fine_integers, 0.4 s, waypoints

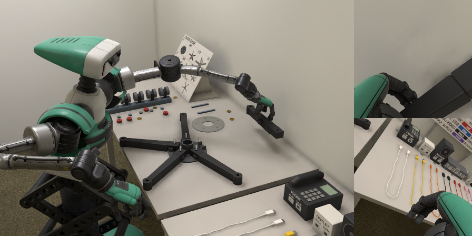R 355 -455 180, 0 -1 -100, 96 27 0, 50, tips 15 14 125, 24 80 126, 6 79 125, -10 40 66, -21 39 59. L 763 306 108, 1 1 -100, -89 -45 -1, 26, tips 16 -26 124, 23 -67 126, 7 -66 125, -10 -43 56, -22 -41 51. Base. Camera 645 -1309 954, -15 87 -46, 99 15 -3
35477,-45512,17994,18930,24940,-101,5020,1516,1422,12467,2410,7950,12572,650,7934,12547,-989,4029,6570,-2138,3886,5943,76295,30564,10801,-26676,16357,-62,2593,1568,-2581,12439,2344,-6697,12551,702,-6649,12543,-1026,-4254,5622,-2170,-4145,5077,0,0,0

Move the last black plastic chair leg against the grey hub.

35383,-45443,18081,18920,24925,-103,5050,1501,1358,12463,2409,7954,12570,646,7901,12542,-994,4045,6576,-2122,3954,5855,70375,28682,11331,-21383,22619,43,1060,1825,-5282,11534,2186,-5381,12146,605,-5269,11960,-1040,-4282,5613,-2094,-4060,5141,2,-2,-2
